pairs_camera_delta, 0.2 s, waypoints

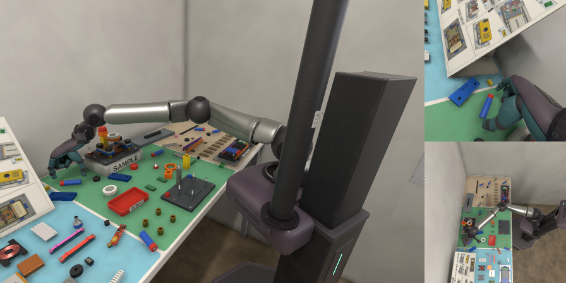R -502 114 757, -6 91 41, -97 5 -26, 51, tips 15 2 125, 15 92 126, 6 44 74, -10 40 66, -21 39 59. Base. Camera 487, 6 -91 -41

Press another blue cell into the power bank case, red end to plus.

position x=+0 y=+0 z=+1 rotation rx=+0.0 ry=+0.0 rz=+0.1 grip=+1 thumb thumb_x=+1 thumb_y=+0 thumb_z=+0 index index_x=+0 index_y=+0 index_z=+0 middle middle_x=+0 middle_y=+0 middle_z=+0 ring ring_x=+0 ring_y=+0 ring_z=+0 little little_x=+0 little_y=+0 little_z=+0 | base forward=+0 left=+0 turn_left=+0.0
